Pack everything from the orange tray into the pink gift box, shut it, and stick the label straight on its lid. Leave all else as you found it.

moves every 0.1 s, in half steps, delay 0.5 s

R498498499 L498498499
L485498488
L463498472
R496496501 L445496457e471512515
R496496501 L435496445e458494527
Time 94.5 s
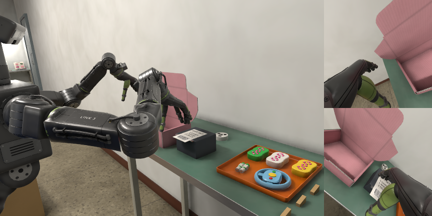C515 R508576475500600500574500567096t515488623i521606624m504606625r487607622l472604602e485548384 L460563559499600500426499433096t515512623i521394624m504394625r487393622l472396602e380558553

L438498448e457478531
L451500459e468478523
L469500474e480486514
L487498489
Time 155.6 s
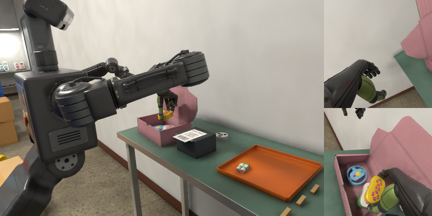C515 R502577516500600500543500590078t515501624i524594626m506594625r489543556l478542551e521517426 L465565593514599511423517439050t515485624i521421625m504420625r488420622l473418609e366541566

hold
hold
R498498498
hold
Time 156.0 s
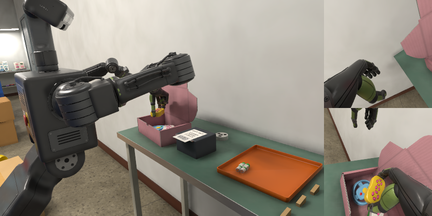C515 R492578536500600500537500593078t515501624i524594626m506594625r489543556l478542551e514519442 L465565593514599510423517439050t515485624i521421625m504420625r488420622l473418609e366541566

hold
R499498496
hold
hold
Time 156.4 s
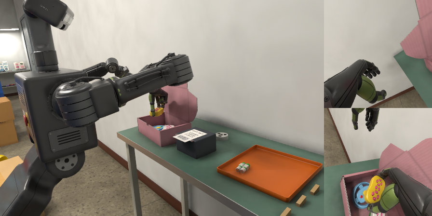C515 R491578537500600500537500593078t515501624i524594626m506594625r489543556l478542551e513519443 L465565593514599511423517439050t515485624i521421625m504420625r488420622l473418609e366541566

hold
R501520496
R501544496
R502554498
R502552500
R500550498e496522509
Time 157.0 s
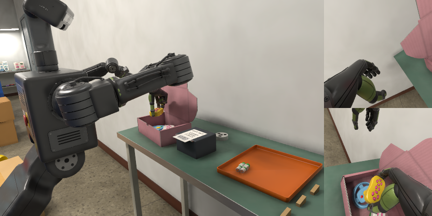C515 R491578536500600500537500593078t515501624i524594626m506594625r489543556l478542551e513519443 L465565593514599511423517439050t515485624i521421625m504420625r488420622l473418609e366541566

R501542496500500498500e496518507
R501522496
hold
hold
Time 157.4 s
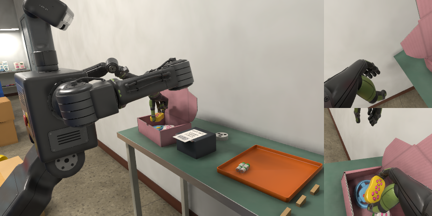C515 R491586536500600500537500593078t515501624i524594626m506594625r489543556l478542551e514524443 L465565593514599511423517439050t515485624i521421625m504420625r488420622l473418609e366541566

hold
hold
hold
R502496498
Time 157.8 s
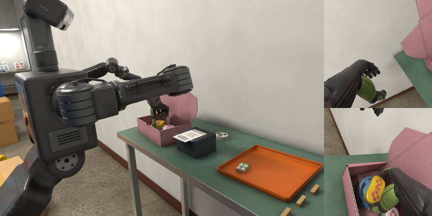C515 R492595536501600500537500593078t515501624i524594626m506594625r489543556l478542551e513528444 L465565593514599511423517439050t515485624i521421625m504420625r488420622l473418609e366541566

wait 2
R498498498
hold
Rt500512501i500494501m500494500
Rt499500500i500499500m500499500
Rt500498500i500502500m500502500
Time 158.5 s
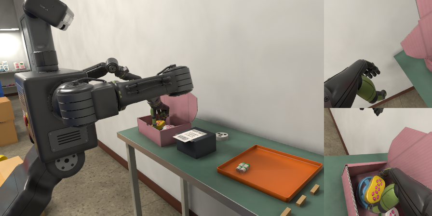C515 R492595536501600500537500593078t515501624i524594626m506594625r489543556l478542551e513528444 L465565593514599511423517439050t515485624i521421625m504420625r488420622l473418609e366541566

Rt500497500i500504500m500504500
Rt501492500i500507500m500509500r500499502l500499501
Ri500505500r501497503l501497503
Rm500504500r500498506l501498505
Rr500499504l501499503
Rr500500503l500500502
Rt500501500r500500502l500500502
Rr500500502
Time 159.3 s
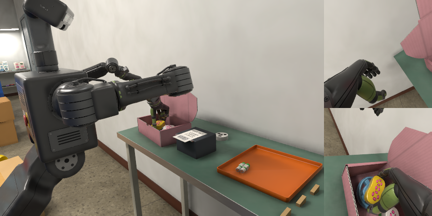C515 R492595536501600500536500593085t515497624i524598626m506597625r489543556l478542551e513528444 L465565593514599511423517439050t515485624i521421625m504420625r488420622l473418609e366541566

Ri500501500r500500502
Rr500500502l501500502
R499480496r500500502
R499448496r500500502
R500428498l500500501
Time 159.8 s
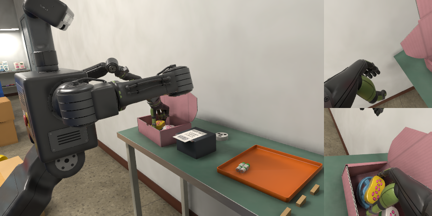C515 R492595536501600500536500593096t516491624i524602626m506603625r490540562l478539557e513528444 L465565593514599511423517439050t515485624i521421625m504420625r488420622l473418609e366541566

R498430498
R498450498e496470499
R498476498
hold
hold
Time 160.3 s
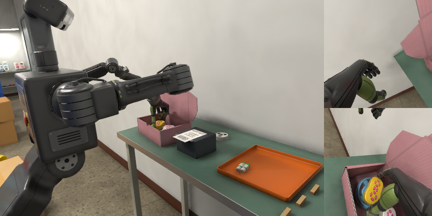C515 R492590536501600500537500593095t516492624i524601626m506603625r490540565l479539559e514526444 L465565593514599510423517439050t515485624i521421625m504420625r488420622l473418609e366541566

hold
R515494471500502500500t499514501i500491500m500489500
R530492441500504500500
R543490422500506500500t500512500i500492499m500489500
